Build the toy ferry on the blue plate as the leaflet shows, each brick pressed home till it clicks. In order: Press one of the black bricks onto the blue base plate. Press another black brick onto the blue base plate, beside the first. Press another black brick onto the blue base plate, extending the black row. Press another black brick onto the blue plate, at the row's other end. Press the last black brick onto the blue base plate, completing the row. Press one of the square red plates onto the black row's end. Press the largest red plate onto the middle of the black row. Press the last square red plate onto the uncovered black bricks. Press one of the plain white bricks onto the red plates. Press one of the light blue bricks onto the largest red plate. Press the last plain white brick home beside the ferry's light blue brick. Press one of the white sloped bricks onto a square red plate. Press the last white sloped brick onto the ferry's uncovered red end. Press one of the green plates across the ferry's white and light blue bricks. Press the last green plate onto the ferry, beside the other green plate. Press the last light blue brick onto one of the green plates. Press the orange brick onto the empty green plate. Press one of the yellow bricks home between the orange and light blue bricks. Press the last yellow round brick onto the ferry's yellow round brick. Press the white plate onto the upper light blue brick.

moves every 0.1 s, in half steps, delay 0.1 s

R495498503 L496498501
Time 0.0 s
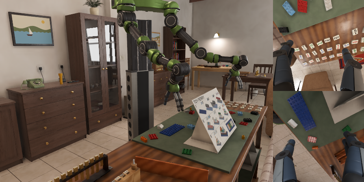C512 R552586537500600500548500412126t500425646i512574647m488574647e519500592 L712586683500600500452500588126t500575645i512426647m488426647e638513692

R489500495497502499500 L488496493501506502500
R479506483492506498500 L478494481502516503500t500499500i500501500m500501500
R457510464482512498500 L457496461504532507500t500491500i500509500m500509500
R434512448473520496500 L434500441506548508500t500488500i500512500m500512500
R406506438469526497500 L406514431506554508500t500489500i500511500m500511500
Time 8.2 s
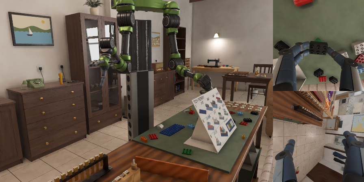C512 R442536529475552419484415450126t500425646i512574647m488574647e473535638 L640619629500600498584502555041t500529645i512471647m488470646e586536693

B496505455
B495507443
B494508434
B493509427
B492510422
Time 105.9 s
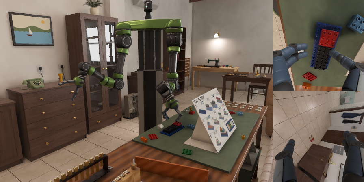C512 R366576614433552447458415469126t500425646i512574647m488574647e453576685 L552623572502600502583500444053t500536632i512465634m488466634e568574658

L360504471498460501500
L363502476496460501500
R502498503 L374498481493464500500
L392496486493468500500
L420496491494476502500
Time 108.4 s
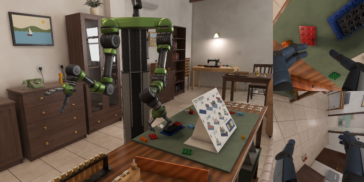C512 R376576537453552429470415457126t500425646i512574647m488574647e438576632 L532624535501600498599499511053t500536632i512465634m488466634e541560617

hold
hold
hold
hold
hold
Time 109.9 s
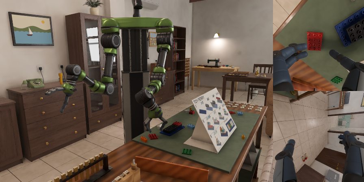C512 R376576537453552429470415457126t500425646i512574647m488574647e438576631 L524627537501600500599499516053t500536632i512465634m488466634e537558615

L490514507
hold
L501500502
hold
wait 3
L501508502500498500500
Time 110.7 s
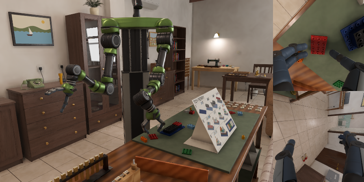C512 R376576537453552429470415457126t500425646i512574647m488574647e438576631 L523629538500600500599500516053t500536632i512465634m488466634e536557615

L502518503
L502528503
L502532503
L502528503
L502522503
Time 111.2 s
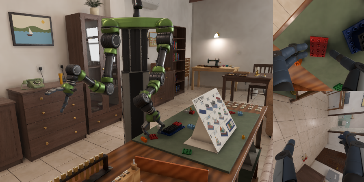C512 R376576537453552429470415457126t500425646i512574647m488574647e438576631 L523634538500600500598500517053t500536632i512465634m488466634e536556613

L502512503498498501500
hold
hold
Lt500495497i500504497m500504497
Li500505497m500505497
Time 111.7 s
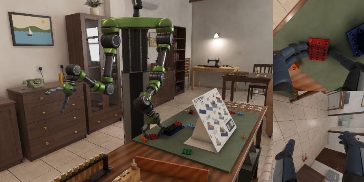C512 R376576537453552429470415457126t500425646i512574647m488574647e438576631 L523636538500600500598500518052t500535632i512466633m488466633e536556613

Lt500495497i500505497
Lt500496499i500504499m500504499
Lt500495500i500505500m500506500
Lt500495500i500505500
Lt500495500i500505500m500502500
Lt500495500i500501500m500499499
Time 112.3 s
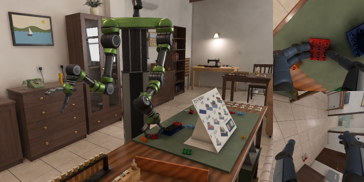C512 R376576537453552429470415457126t500425646i512574647m488574647e438576631 L523636538500600500598500518036t500527629i512473631m488473631e536556613

L501500502t500495500m500499499
Lt500499500i500502499m500502499
Lt500498498i500505498m500504499
Lt500497498m500505499
hold
hold
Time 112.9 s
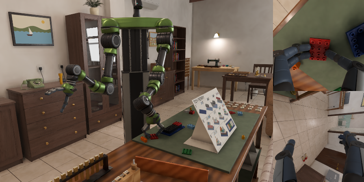C512 R376576537453552429470415457126t500425646i512574647m488574647e438576631 L523636538500600500598500518035t500526629i512473631m488473631e535555612

hold
L502484503
L504466502500502500500
L515442504503510501500
L529428512504522502500
L554434526504542507500
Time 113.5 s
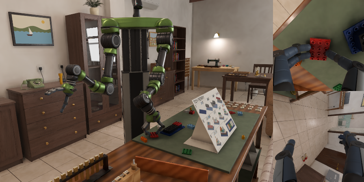C512 R376576537453552429470415457126t500425646i512574647m488574647e438576631 L524630538500600501599500515035t500526629i512474631m488474631e537559616

L577450547506558508500
L596472564503570508500
L602486576499576506500
L603496585497578502500
L600500587494576499500
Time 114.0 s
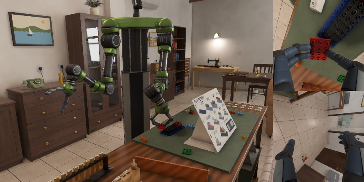C512 R376576537453552429470415457126t500425646i512574647m488574647e438576631 L540621549495600504595506471035t500526629i512474631m488474631e550573639

L589504582492566496500
L574510571491554494500
L552516549493534493500
L532520529495518496500
L516516513
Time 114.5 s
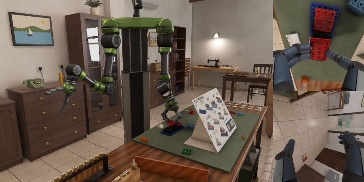C512 R376576537453552429470415457126t500425646i512574647m488574647e438576631 L557623564499600500575501434035t500526629i512474631m488474631e556578661

hold
hold
hold
hold
hold
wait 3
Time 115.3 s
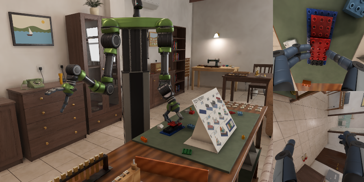C512 R376576537453552429470415457126t500425646i512574647m488574647e438576631 L558625564500600499575500433035t500526629i512474631m488474631e557578662

L497504499499502498500
L494508499497502499500
L496514501
L499514503
L504514502
L506510501
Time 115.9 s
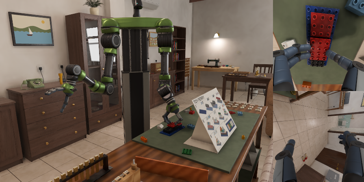C512 R376576537453552429470415457126t500425646i512574647m488574647e438576631 L557627564500600498574499433035t500526629i512474631m488474631e557578662

L505506504
L503502505
L500502507
L499502506
hold
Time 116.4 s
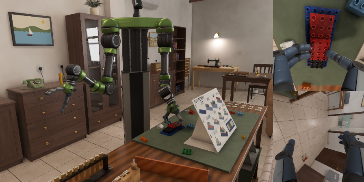C512 R376576537453552429470415457126t500425646i512574647m488574647e438576631 L558628564500600498574499433035t500526629i512474631m488474631e557578663

L501502502
L501508502
L501514502
L501520502
L499526503
L499532503
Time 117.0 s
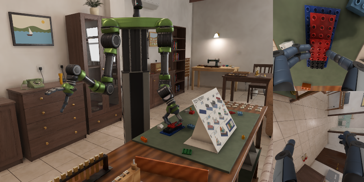C512 R376576537453552429470415457126t500425646i512574647m488574647e438576631 L558629564500600497574498433036t500526628i512473630m488473630e557578663

L501538504
L501542504
L501542504503500501500
L502542506
L502542506
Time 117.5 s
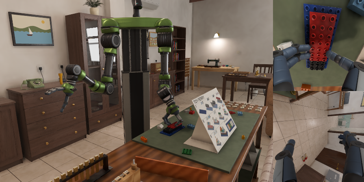C512 R376576538453552429470415457126t500425646i512574647m488574647e438576631 L558630564501600496574497433036t500526627i512473628m488473629e557578663

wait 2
L501520504
L501502502t500497501i500503501m500503501
L501498502t500499500i500501500m500501500
L500498500t500501499i500499499m500499499
Lt500503499i500498499m500498499
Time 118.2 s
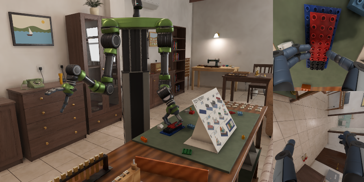C512 R376577537453552429470415457126t500425646i512574647m488574647e437576631 L558630564501600498574498433036t500526627i512473629m488473630e557578663

Lt500504501i500496501m500496500
Lt500505504i500495504m500495504
Lt500505505i500495504m500495504
Lt500505505i500496504m500496504
hold
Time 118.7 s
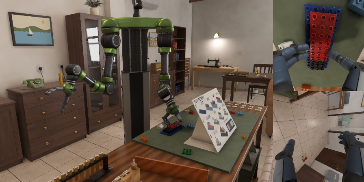C512 R376576537453552429470415457126t500425646i512574647m488574647e437576631 L557630564500600498574499433048t500533631i512468632m488467632e557578662

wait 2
Lt500501500
L502496503
L502482503
L506466506500498500500
L529456514502488503500
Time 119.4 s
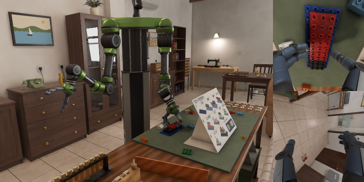C512 R376576537453552429470415457126t500425646i512574647m488574647e437576631 L558628564500600498574499433053t500536633i512466634m488466634e557578663

L558456529505476504500
L594468547507464507500
L615480560507454507500
L628490568507450507500
L629494570509450506500
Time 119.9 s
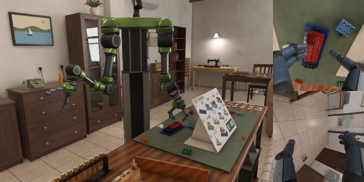C512 R376576537453552429470415457126t500425646i512574647m488574647e437576631 L573621572496600501587504451053t500536633i512466634m488466634e558578666

L619496567508454504500
L606498561506460501500
L592498554504466499500
L582498551503472498500
L582498551503472498500
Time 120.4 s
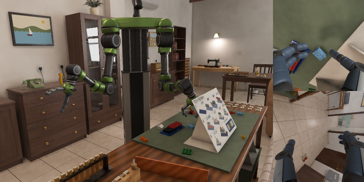C512 R376576537453552429470415457126t500425646i512574647m488574647e437576631 L597621585492600504598509480053t500536633i512466634m488466634e558578668

L589500554503472498500
L603500561503470498500
L615500567503470498500
L620500571502472496500
L620500571502474496500
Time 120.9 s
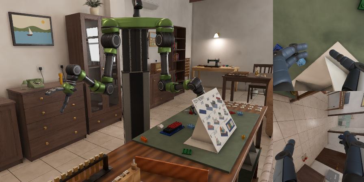C512 R376576537453552429470415457126t500425646i512574647m488574647e437576631 L618620597491600504600509501053t500536633i512466634m488466634e560578667

L609500566501478494500
L599500561499480496500
L590500555499484496500
L586502553502484496500
L592502554502486496500
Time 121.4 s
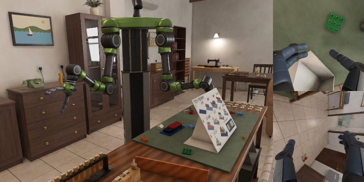C512 R376576537453552429470415457126t500425646i512574647m488574647e437576631 L640621610493600503598507517053t500536633i512466634m488466634e565578664

L598502557502486496500
L610504563501484494500
L617506571501484494500
L623506576500482493500
L626508580500484493500
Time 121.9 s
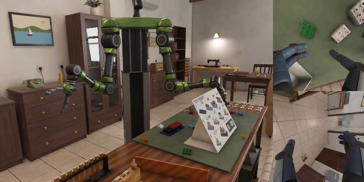C512 R376576537453552429470415457126t500425646i512574647m488574647e437576631 L662622623495600503596504528053t500536633i512466634m488466634e576576660

L626510580498484494500
L623514579498484494500
L609516573497486492500
L591518564497488492500
L563520544497492495500
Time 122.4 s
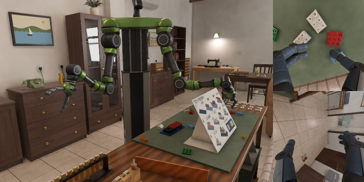C512 R376576537453552429470415457126t500425646i512574647m488574647e437576631 L688625640498600501592501539053t500536633i512466634m488466634e592571659

L538520528
L516514513
hold
hold
hold
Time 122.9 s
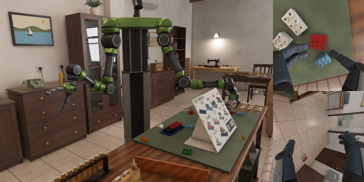C512 R376576537453552429470415457126t500425646i512574647m488574647e438576631 L695628644500600500591500542053t500536633i512466634m488466634e596570660

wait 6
L498498501
hold
hold
L495508503499498498500
L494518506
L494530506
L498534504500498500500
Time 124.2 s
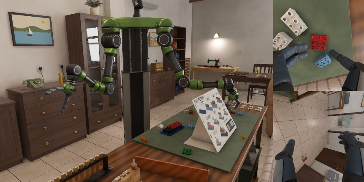C512 R376576537453552429470415457126t500425646i512574647m488574647e438576631 L695630644500600500591500542053t500536633i512466634m488466634e595570660

L498532501
L498524501
L498514501
hold
hold
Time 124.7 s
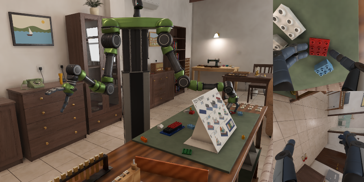C512 R376576537453552429470415457126t500425646i512574647m488574647e438576631 L695636645500600500590500543053t500536633i512466634m488466634e596570660

Lt500496497i500504497m500504497
Lt500495497i500505497m500505497
Lt500495497
Lt500496499i500503499m500504499
Lt500494500i500506500m500505500
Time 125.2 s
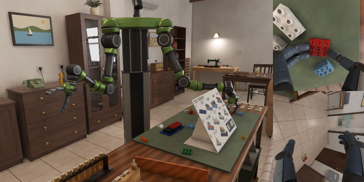C512 R376576537453552429470415457126t500425646i512574647m488574647e438576631 L695636645500600500590500543043t500531630i512470631m488471631e596570660

Lt500495500m500505500
Lt500495500i500505500m500502500
Lt500499499i500501499m500501499
Lt500497498i500503498m500503498
hold
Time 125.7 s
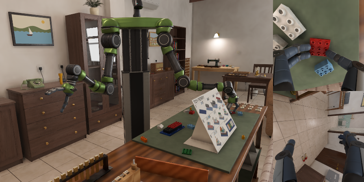C512 R376576537453552429470415457126t500425646i512574647m488574647e437576631 L694636645500600500590500543036t500526629i512473631m488473631e596570660

Lt500497499i500504499m500504499
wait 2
L499480503
L494462499
L472446480501502502500
L439446456
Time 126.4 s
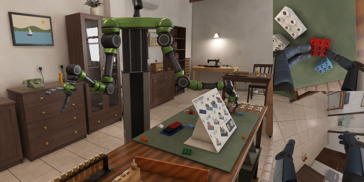C512 R377576537453552429470415457126t500425646i512574647m488574647e438576631 L694631644500600500590500543035t500527629i512474631m488474631e594570660

L406454435504504502500
L385462425502506503500
L373472422502508503500
L368480422501510504500
L368486422499510506500
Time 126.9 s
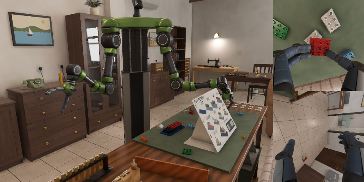C512 R376576537453552429470415457126t500425646i512574647m488574647e438576631 L670623628499600502592500539035t500527629i512474631m488474631e578576660

L371490425499512506500
L379494432499512506500
L392496440499514506500
L404498446499514506500
L413498450499514506500
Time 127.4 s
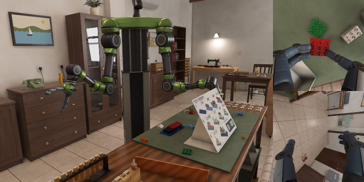C512 R376576537453552429470415457126t500425646i512574647m488574647e438576631 L645622614497600502595503530035t500527629i512474631m488474631e566578663

L414498451499514506500
L413498450499516506500
L403498442500518507500
L393498434500522507500
L386500430500526507500
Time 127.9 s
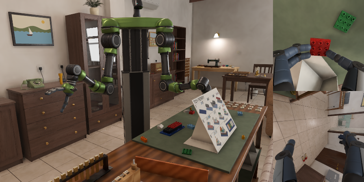C512 R376576537453552429470415457126t500425646i512574647m488574647e438576631 L625621602493600503598506518035t500527629i512474631m488474631e561578666

L383500427500530507500
L387498429499530506500
L395498433499528506500
L408498441498526504500
L419498448498526504500
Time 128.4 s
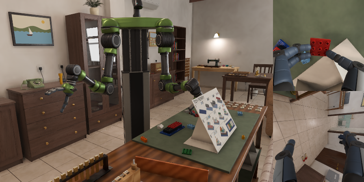C512 R376576537453552429470415457126t500425646i512574647m488574647e438576631 L602621587491599505600509497035t500527629i512474631m488474631e560578665

L421498450498526504500
L417498448497528502500
L406500438496532501500
L395500433496538501500
L384500424494542499500
